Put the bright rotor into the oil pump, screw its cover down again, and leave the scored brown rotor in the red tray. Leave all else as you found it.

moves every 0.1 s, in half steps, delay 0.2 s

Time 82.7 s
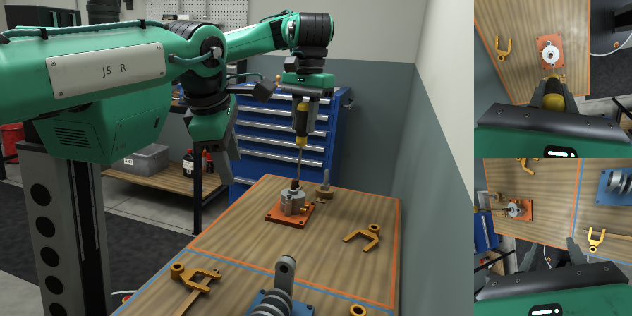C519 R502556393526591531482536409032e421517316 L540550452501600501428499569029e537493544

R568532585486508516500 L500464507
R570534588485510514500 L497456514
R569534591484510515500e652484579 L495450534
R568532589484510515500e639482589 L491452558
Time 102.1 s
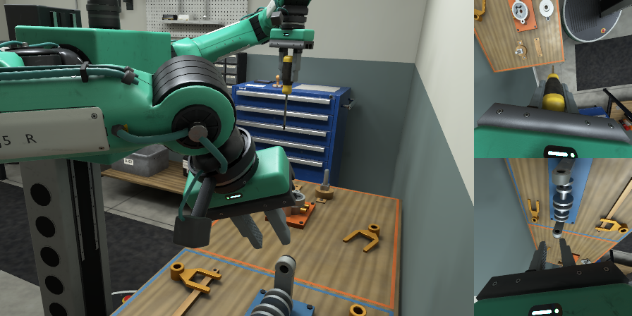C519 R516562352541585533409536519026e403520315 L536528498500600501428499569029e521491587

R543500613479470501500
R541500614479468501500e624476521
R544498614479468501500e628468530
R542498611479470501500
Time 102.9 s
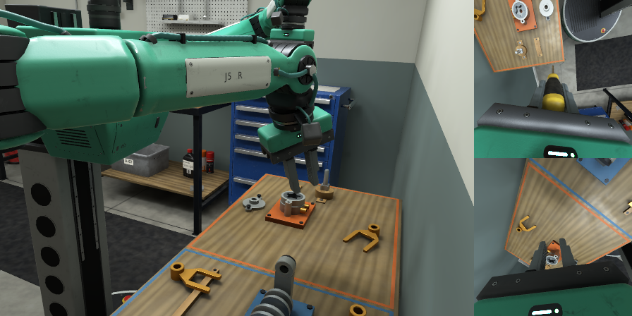C519 R535562399525595521411531467026e453511326 L536528498500600501428499569029e521491587

R543502613483466503500e612478587
R542510611484466505500e608492595
R541514609485466507500e600496602
R542520611485466507500e593500609
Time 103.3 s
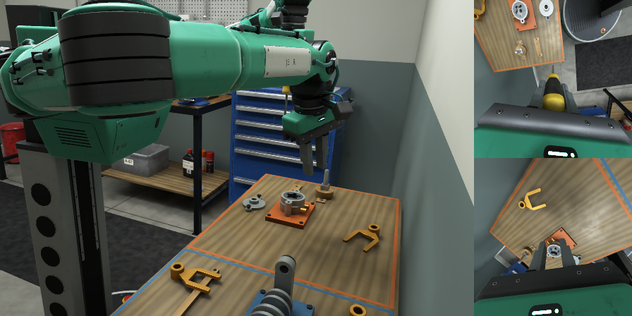C519 R545564422517598514421522443026e476507344 L536528498500600501428499569029e521491587

R542524608487466506500e584506615
R542524608488466507500e577510622
R541522606489466509500
R539522603489468509500
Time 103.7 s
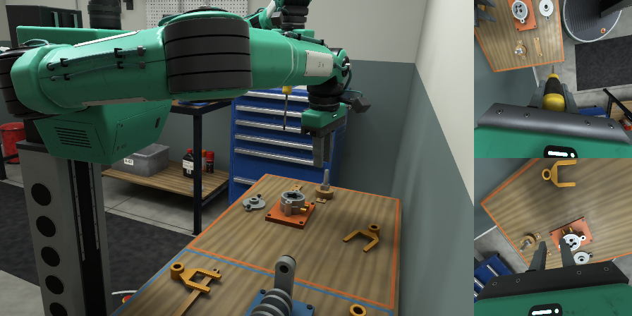C519 R555569445508599507437510423026e494507368 L536528498500600501428499569029e521491587

R537520595491470508500
R526514571493478504500
R517508546497484502500
R507502519
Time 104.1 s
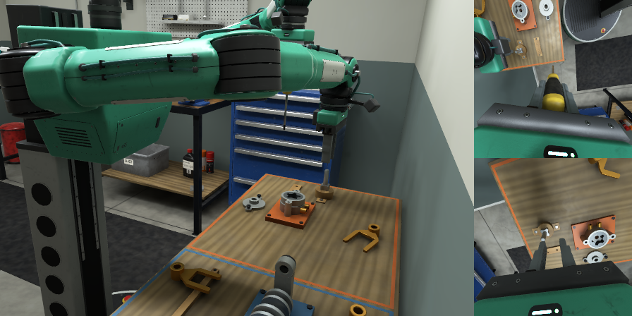C519 R563573465500600500454501411026e504511393 L536528498500600501428499569029e521491587

R500500504500498500500
hold
hold
hold
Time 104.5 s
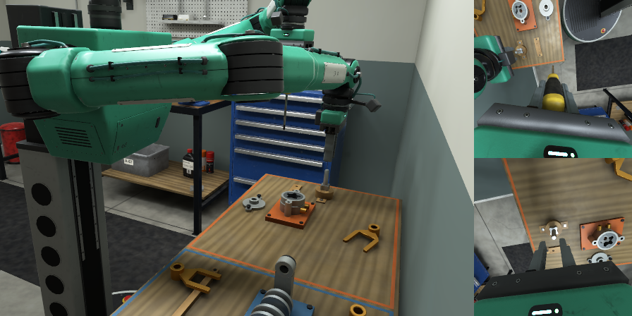C519 R564574468500600500457500410026e505512397 L536528498500600501428499569029e521491587

hold
R498498497
R497498495
R497498495
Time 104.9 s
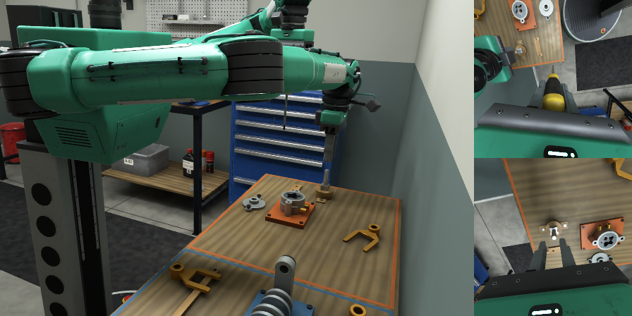C519 R564574468500600500457500410026e505512397 L536528498500600501428499569029e521491587

hold
hold
R496506498
R496516498e502508503
R496530498e502514503
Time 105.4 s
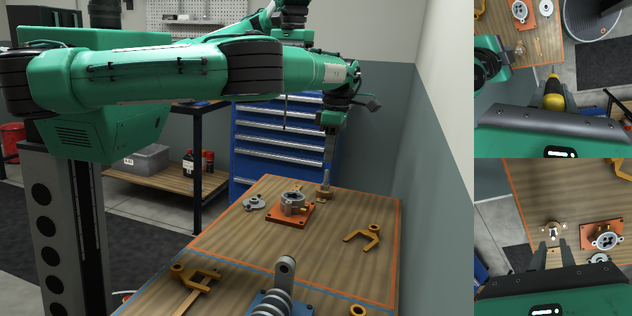C519 R564574467500600500457500410026e505513396 L536528498500600501428499569029e521491587

R497538499e501522502
R496544500e502528503
R497538499e503524505
R497528499e500516504
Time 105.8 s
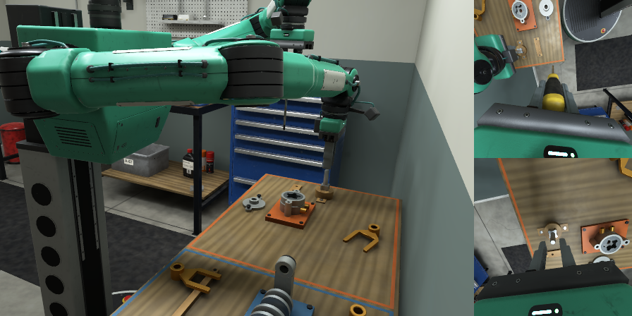C519 R564581467500600500457500410026e505516396 L536528498500600501428499569029e521491587

R496516498
R496508498
hold
R497498499500500500474
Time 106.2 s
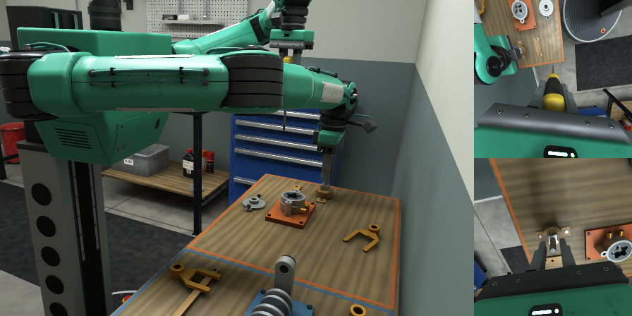C519 R564587467500600500457500410026e505518397 L536528498500600501428499569029e521492587

hold
hold
hold
hold
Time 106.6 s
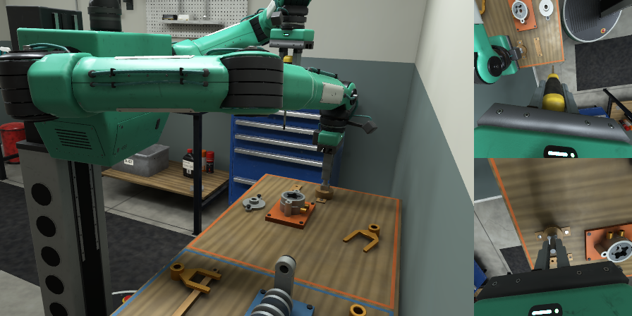C519 R564587467500600500457500410011e505518397 L536528498500600501428499569029e521492587

hold
R497492499
R497482499
R495466496
R493454493
R483446485
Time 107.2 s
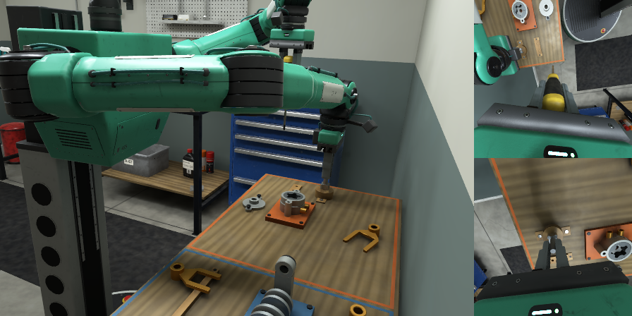C519 R564585467500600500457500410011e505517396 L536528498500600501428499569029e521492587

R471444473
R454454453e480470439
R439470437e474476422
R430484426e467480414
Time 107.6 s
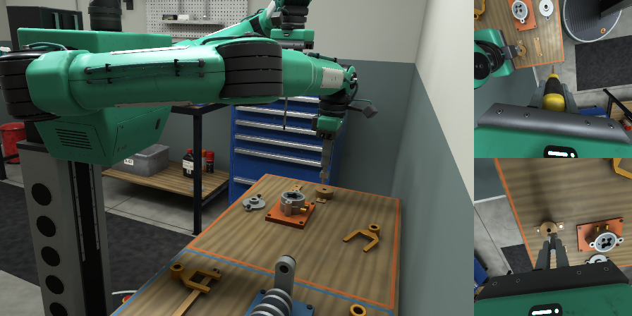C519 R560574464500600500457500410011e503511388 L536528498500600501428499569029e521491587

R426496424
R429504429
R438508440
R453508456500502500500
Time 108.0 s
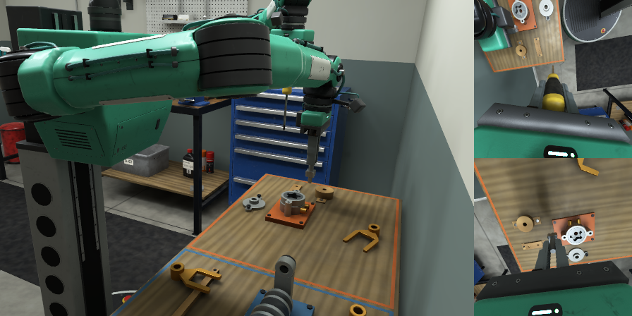C519 R546572449501600500457500410011e495508370 L536528498500600501428499569029e521492587

R470506472
R484502486
hold
hold
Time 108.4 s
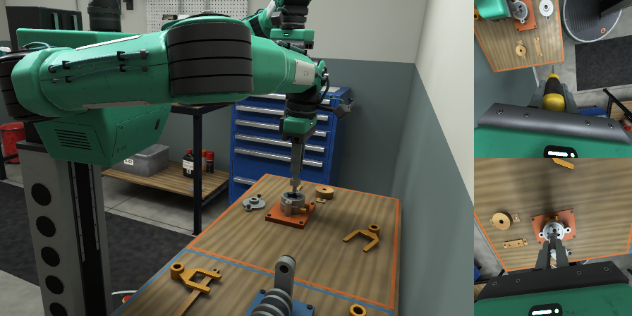C519 R538574441501600500456500410011e490508362 L536528498500600501428499569029e521492587

hold
R499500498
R500504500
R500508500
R500508500
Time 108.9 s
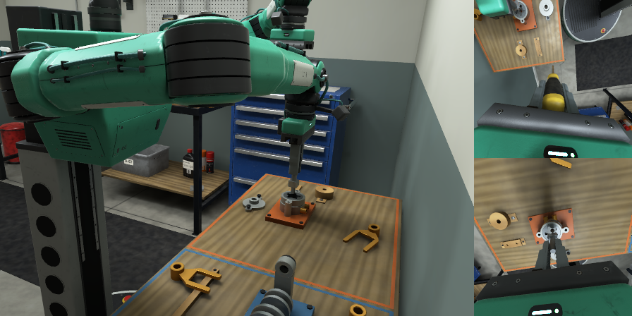C519 R537574441500600500456500410011e491509362 L536528498500600501428499569029e521492587

R499508498
R497508499
R497510499
R497510499
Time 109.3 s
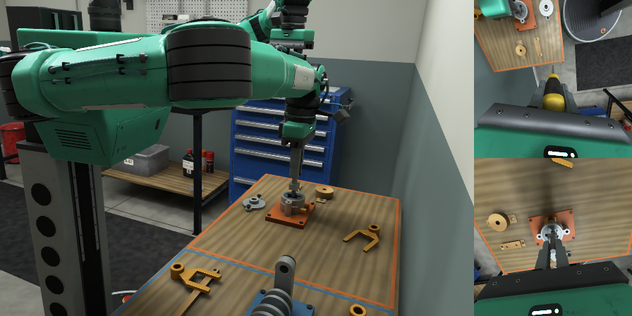C519 R538576441500600500456500410011e491510362 L536528498500600501428499569029e521492587

R497510499
R497508499e502500503
R497508499
R497508499
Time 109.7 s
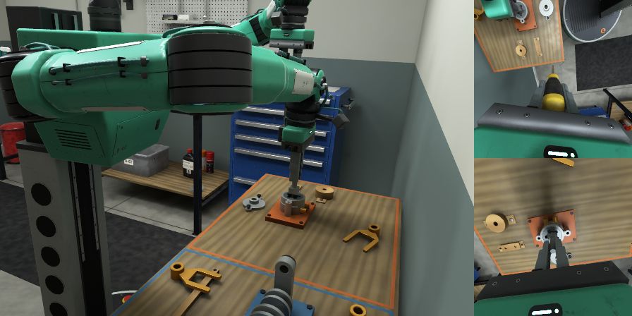C519 R538579441500600500456500410011e491511362 L536528498500600501428499569029e521492587

R497510499
R499510498
R499508498
R497508499
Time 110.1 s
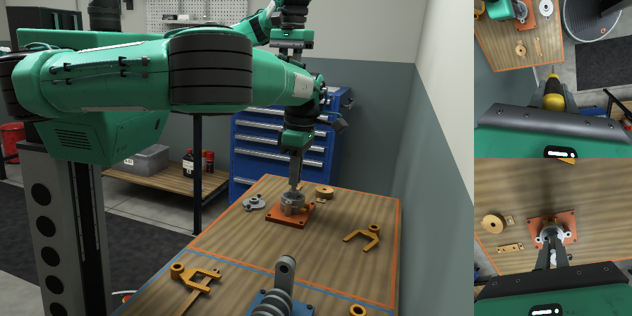C519 R538581441500600500456500410011e491512362 L536528498500600501428499569029e521492587

R497508499
R497508499
R499506498
hold
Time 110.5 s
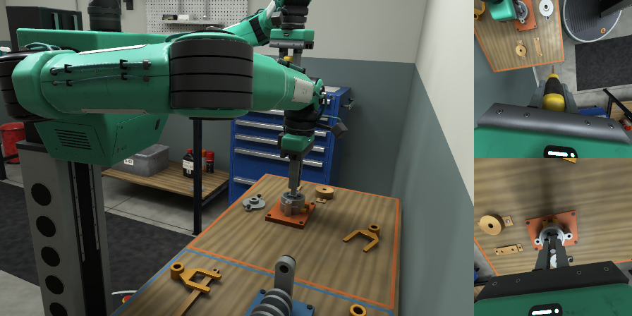C519 R538583441500600500456500410011e492513362 L536528498500600501428499569029e521492587

hold
hold
R497500499500500500519
hold
hold
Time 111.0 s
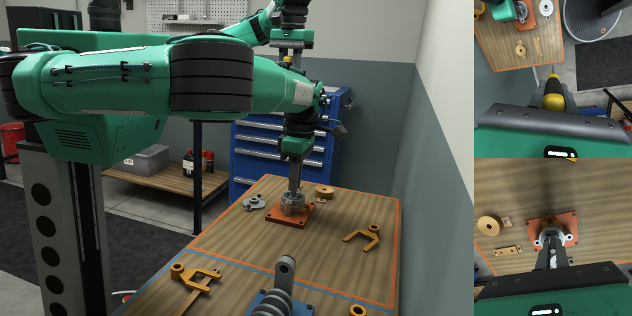C519 R538584441500600500456500410011e492513363 L536528498500600501428499569029e521492587

hold
R497494499
R497488499
R488482503
